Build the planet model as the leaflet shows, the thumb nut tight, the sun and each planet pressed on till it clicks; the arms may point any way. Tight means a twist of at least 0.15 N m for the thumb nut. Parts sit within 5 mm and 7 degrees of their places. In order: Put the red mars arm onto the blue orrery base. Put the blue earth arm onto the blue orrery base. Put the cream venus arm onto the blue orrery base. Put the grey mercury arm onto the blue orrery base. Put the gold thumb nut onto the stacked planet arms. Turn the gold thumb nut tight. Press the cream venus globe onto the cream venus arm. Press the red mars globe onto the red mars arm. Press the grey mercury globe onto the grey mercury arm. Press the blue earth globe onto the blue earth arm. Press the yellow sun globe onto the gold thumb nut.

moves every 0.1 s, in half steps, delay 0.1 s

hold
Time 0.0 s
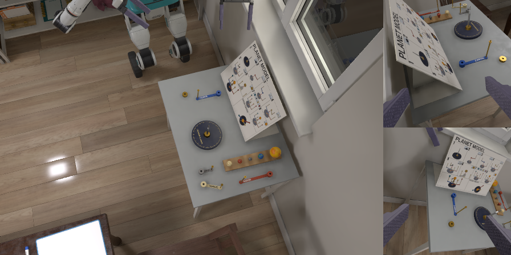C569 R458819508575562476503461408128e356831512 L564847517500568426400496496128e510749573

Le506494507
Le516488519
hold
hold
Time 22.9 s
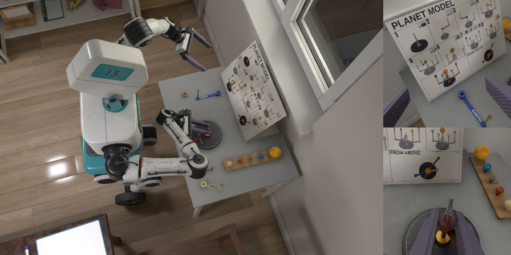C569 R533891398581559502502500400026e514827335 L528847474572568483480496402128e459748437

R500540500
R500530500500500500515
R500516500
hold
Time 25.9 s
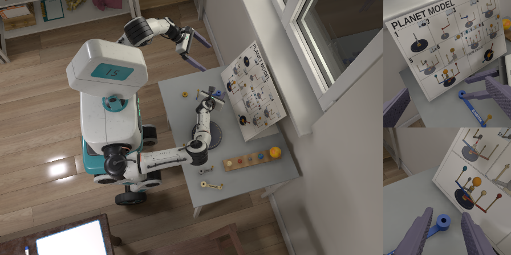C569 R548898457534564569590500456048e513815348 L528847474572568483480496402128e459747438

hold
hold
hold
R500514500500500500494
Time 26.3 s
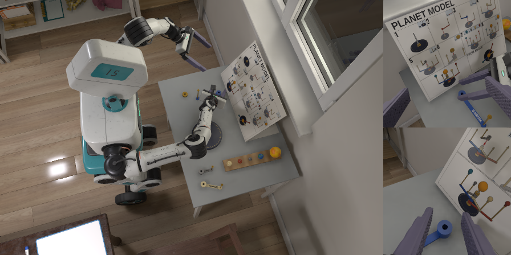C569 R548900460531564570591500460048e512815352 L528847474572568483480496402128e459747438

R500526502
R500528502
R498522500
R500520500
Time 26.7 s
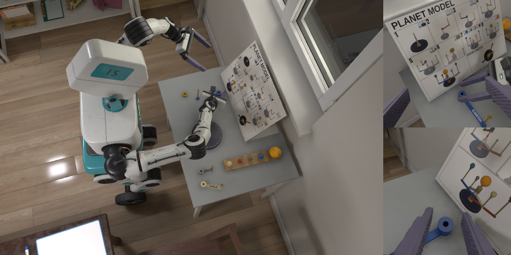C569 R548904460531564570592500460048e512819353 L528847474572568483480496402128e459747438

R502516500
R500510500
hold
hold
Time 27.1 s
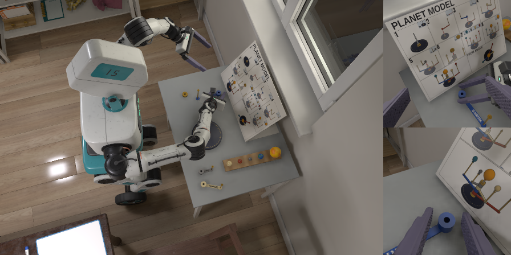C569 R548907460531564570592500460042e511822353 L528847474572568483480496402128e459747438

R500500498500500500460
R500500500500500500460
R500500500500500500473
hold
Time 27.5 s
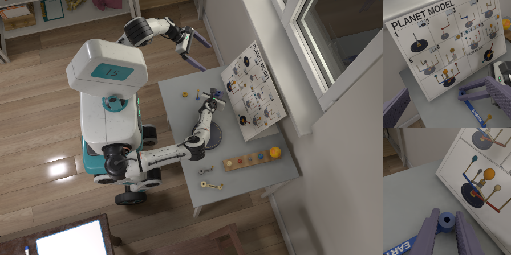C569 R548907460531564570591500460027e511822353 L528847474572568483480496402128e459747438

hold
hold
R498484492500504500500
R497466484500512500500
R494456473500520500500
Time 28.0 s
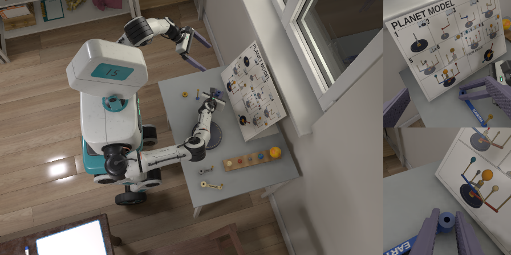C569 R548905459533564569590500457026e512821352 L528847474572568483480496402128e459747438

R492452463500528500500
R492450453500534500500
R491448447500534500500
R487444437500534500500
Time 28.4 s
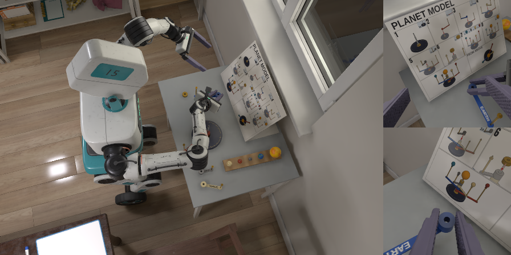C569 R546895450547564561579500439026e514819343 L528847474572568483480496402128e459747438

R484440430500536500500
R481442426500536500500
R483446428498534500500
R484448430498534502500
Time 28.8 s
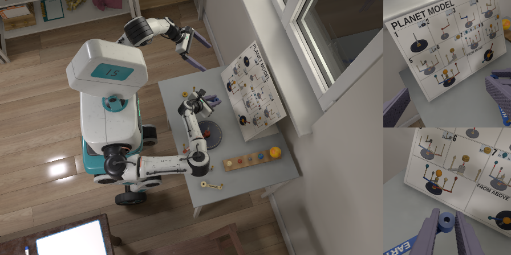C569 R543882435561564547561500421026e515813335 L528847474572568483480496402128e459747438

R482450430498536502500
R481448426498536500500
R480448422500536500500
R480456420500536500500
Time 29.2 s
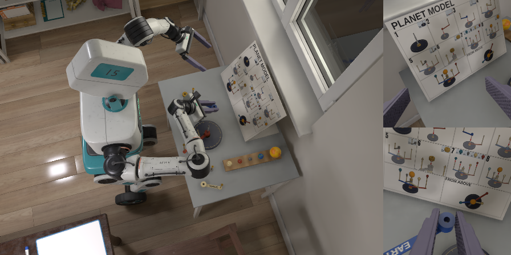C569 R539870419571564530539500408026e515807331 L528847474572568483480496402128e459747438

R480466422498536500500
R480482433498536500500
R484494442498534500500
R487504456498526500500
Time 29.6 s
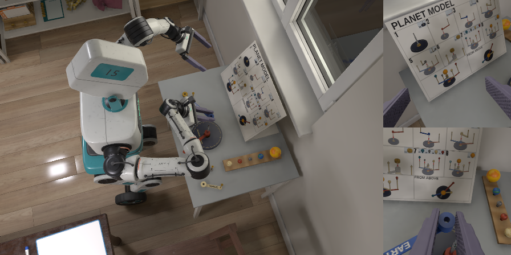C569 R534863404576564511513501401026e515803330 L528847474572568483480496402128e459747438

R489510468498518500500e498490513
R494508483e498486509
R499502494
hold
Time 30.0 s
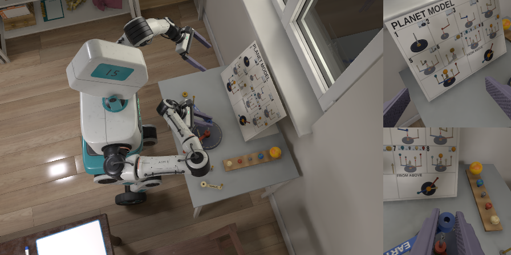C569 R533864398577564502503500400026e514802332 L528847474572568483480496402128e459747438

hold
R500516502
R500530502
R500534502
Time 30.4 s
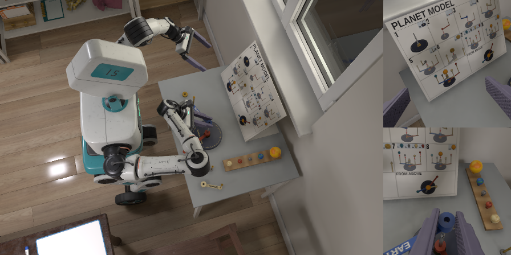C569 R533867398577564502503500400026e514803332 L528847474572568483480496402128e459747438

R500532500
R500530500
R500530500
R500530500
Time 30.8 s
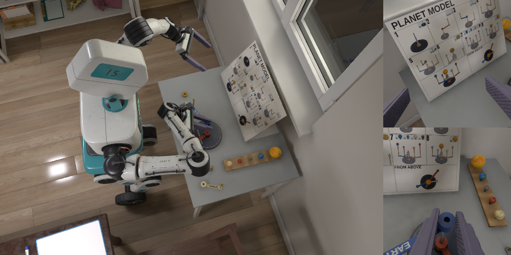C569 R533874398577564502503500400026e515807333 L528847474572568483480496402128e459747438

R500532500
R500530500
R498530500
R498534500
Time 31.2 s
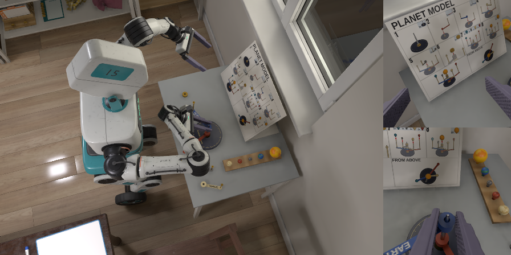C569 R533881398577564502503500400026e515811335 L528847474572568483480496402128e459747438

R500540500
R500548500
R500550500
R500542500
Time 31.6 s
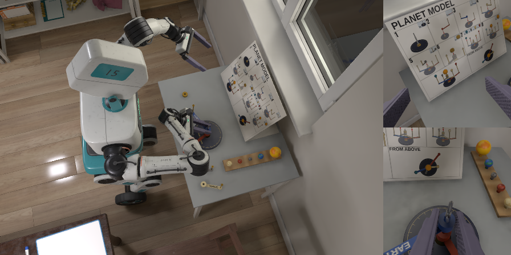C569 R533890398577564502503500400026e515816336 L528847474572568483480496402128e459747438

R500530500500500500514
R500516500
R500506500
hold
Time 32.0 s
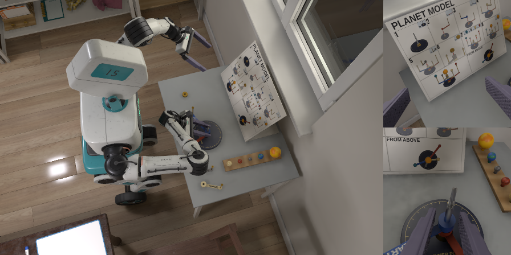C569 R533896398577564502502500400040e515821338 L528847474572568483480496402128e459747438

hold
hold
R500480500
R500456500
R500432500
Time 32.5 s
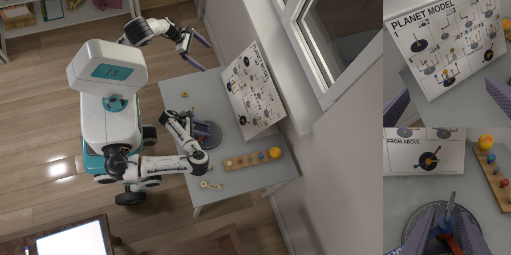C569 R533893398577564502503500400040e515820337 L528847474572568483480496402128e459747438

R500418500
R500410500e500440488
R500412500
R500428500
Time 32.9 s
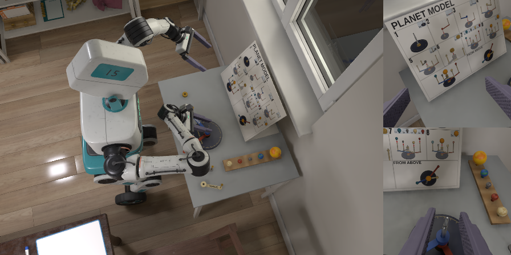C569 R533875398577564502503500400040e515809334 L528847474572568483480496402128e459747438

R502450500500502500500
R502474500
hold
hold
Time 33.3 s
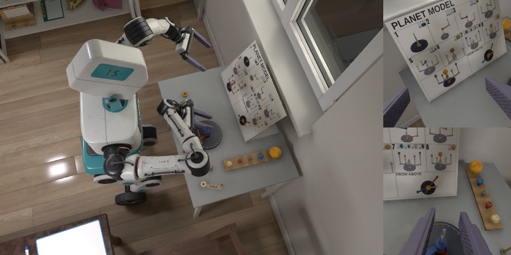C569 R533865398577564502502500400040e514803332 L528847474572568483480496402128e459747438

hold
B496500500
B484500500
B468500500
B455500499
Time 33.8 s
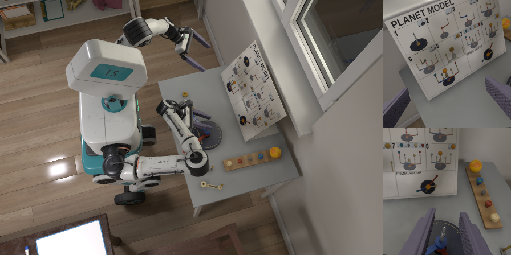C569 R531866398576564501502500400040e512803332 L526847474571568483480496402128e457747437

B448500499
B448500500
B455500500
B468500500
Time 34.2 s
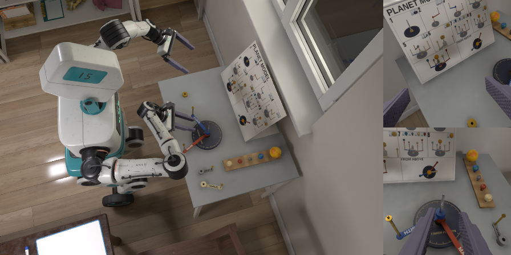C569 R509866394577564501502500400040e491803329 L504847471572568483480496402128e436747434

B484500500
hold
hold
hold
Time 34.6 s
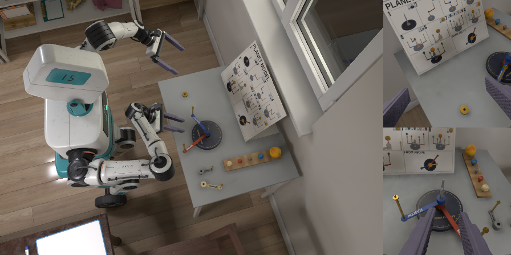C569 R500865393577564501502500400040e482803328 L495847470572567483480496402128e427747433

hold
hold
hold
R503484493
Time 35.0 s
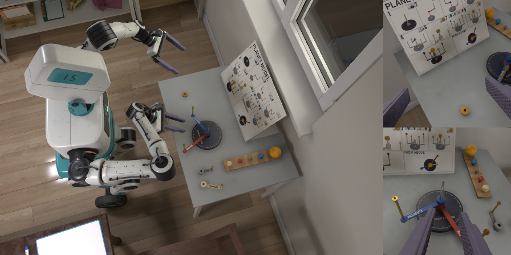C569 R501866393577564501502500400040e482803328 L496847470572568483480496402128e427747433

R509470482500498500507
R519470455500494498500
R531482430500490498500
R536502417502490498500
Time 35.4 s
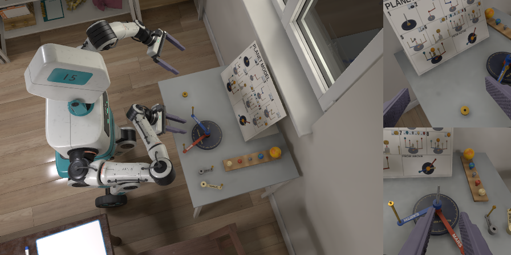C569 R503861388577564503504500400048e481800320 L496847470572568483480496402128e427747433

R539520412502492498500
R539534412500492498500
R538540415500492498500
R538540415500492498500
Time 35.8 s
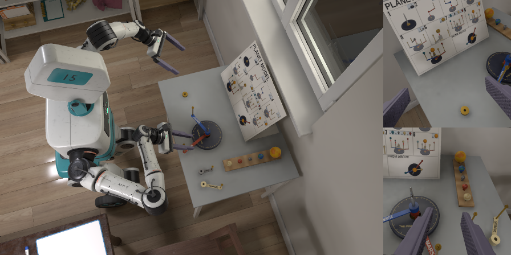C569 R511864370578562509511500401047e475801293 L496847470572568483480496402128e427747433

R538540415500492498500
R536546417500492498500
R533554422502490498500e428526427
R531564430501490496500e437530442
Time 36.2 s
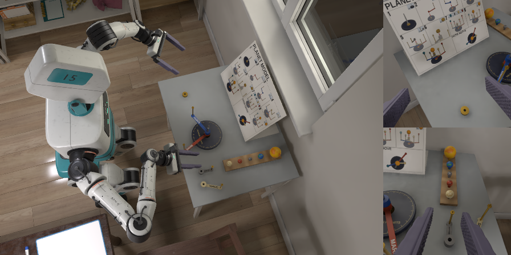C569 R519874351578561514517500402047e460808271 L496847470572568483480496402128e427747433

R528572437501490496500e446544456
R522580447500492498500e459544472 Le497504496
R516578458500492498500e477534486
R512564471500494498500
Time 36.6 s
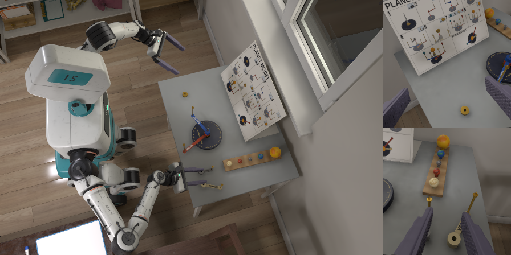C569 R525889337578559520524500403047e448816261 L496847470572568483480496402128e426748433

R508546480500496500500
R504524491
hold
hold
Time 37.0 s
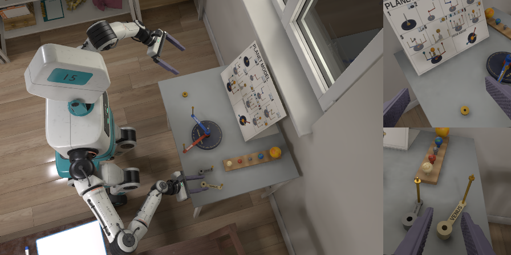C569 R527900333578559522528500404047e447819261 L496847470572568483480496402128e427747433

hold
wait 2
R502498502
hold
hold
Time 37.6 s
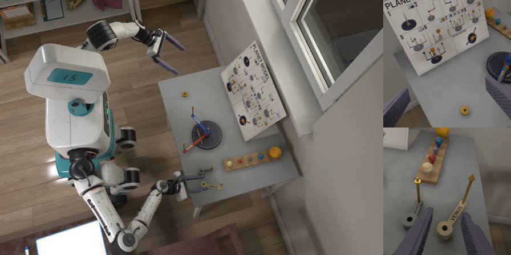C569 R527899333578559522528500404047e447819261 L496847470572568483480496402128e427747433

hold
R500514500500500500494
R498528500
R498528500
R500522498
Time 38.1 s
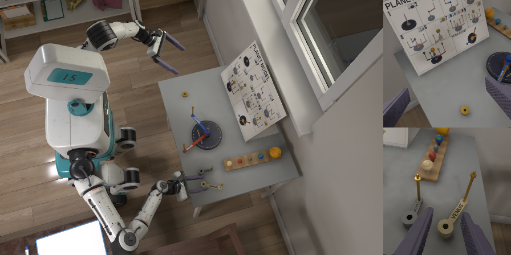C569 R527902333578559522528500404047e448821262 L496847470572568483480496402128e427747433

R500520500
R500518500
hold
hold
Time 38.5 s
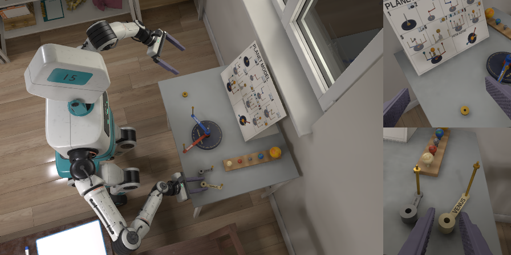C569 R527907333578559522528500404041e449823263 L496847470572568483480496402128e427747433

hold
R500500500500500500460
R500500500500500500460
R500502500500500500460
hold
R500500500
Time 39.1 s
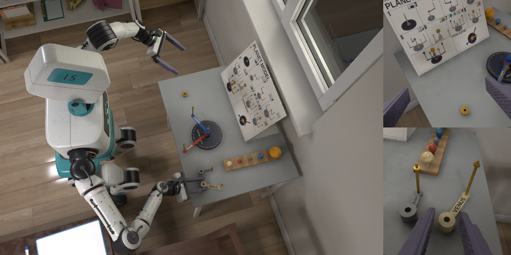C569 R527907333578559522528500404038e449823263 L496847470572568483480496402128e427747433

R500498500500500500472
hold
R500500500
hold
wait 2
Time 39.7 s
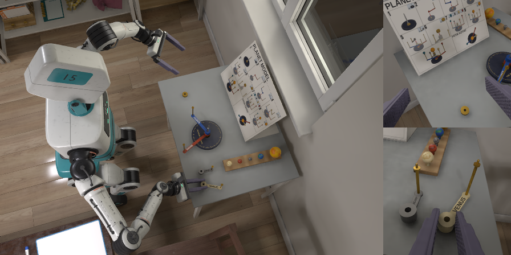C569 R527907333578559522528500404027e449823263 L496847470572568483480496402128e427747433

hold
R501480504
R500456512500502500500
R502432522500506500500
R504416530500508500500
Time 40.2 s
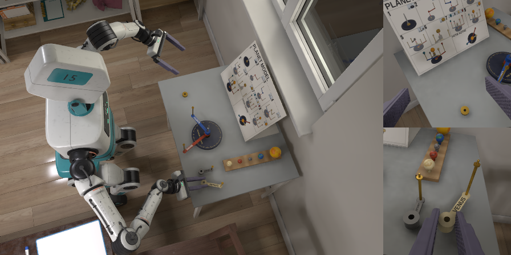C569 R527901335578559521527500404027e449821262 L496847470572568483480496402128e427747433

R505412542500508500500e529466521
R505416554500510500500
R505426566500510500500
R506438576500510500500
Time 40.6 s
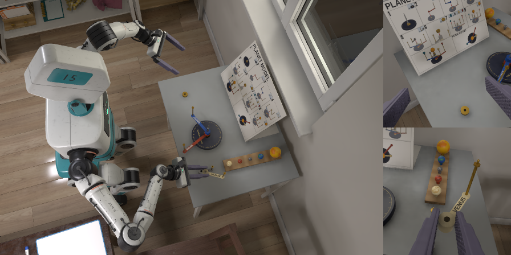C569 R528882345579559516520500402027e455814266 L496847470572568483480496402128e427748433

R507448584500508498500
R508454590500508498500
R507458593500508500500e563476597
R507460593502508500500
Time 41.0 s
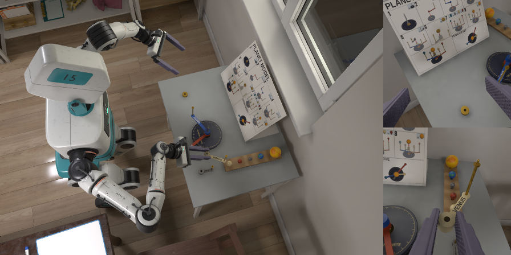C569 R530871364580559511513500401027e469810282 L496847470572568483480496402128e427748433

R507462594502508500500
R507470594500508500500
R507480593500508498500
R506490587500508498500
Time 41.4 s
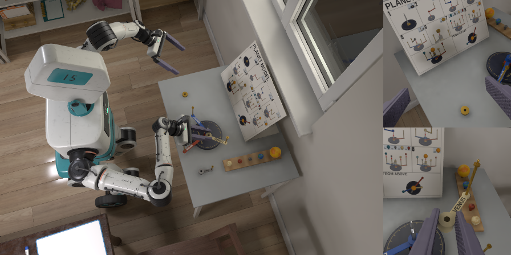C569 R531864384581559505507500400027e480806305 L496847470572568483480496402128e427748433

R506500568502506500500
R504508548502504500500
R503508524
hold
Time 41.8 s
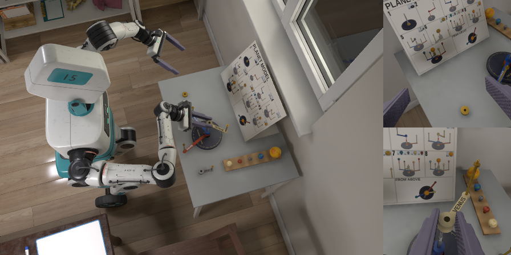C569 R532864398581559502502500400027e483808322 L496847470572568483480496402128e427748433

hold
hold
R500514500
R500528502
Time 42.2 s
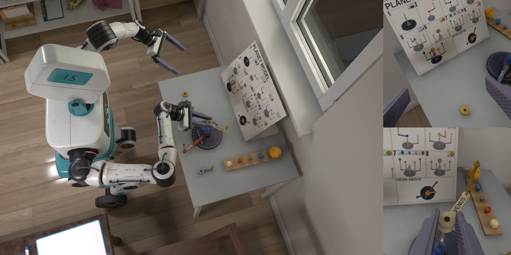C569 R532865398581558502502500400027e483808323 L496847470572568483480496402128e427748433

R500534502
R500532500
R500532500
R500530500e500508510
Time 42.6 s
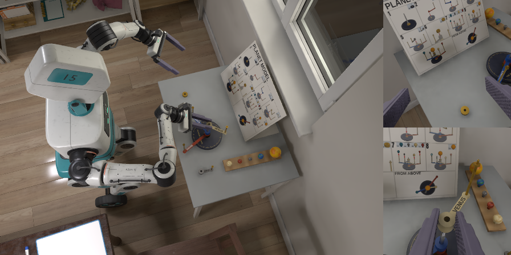C569 R533872398581559502502500400027e483812324 L496847470572568483480496402128e427748433

R500530500e502510510
R500530500
R500532500
R500532500
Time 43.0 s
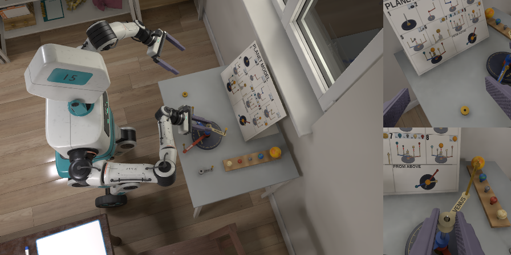C569 R533879398581558502502500400027e483815325 L496847470572568483480496402128e427748433

R500536500
R500540500
R500540498
R500532500500500500514
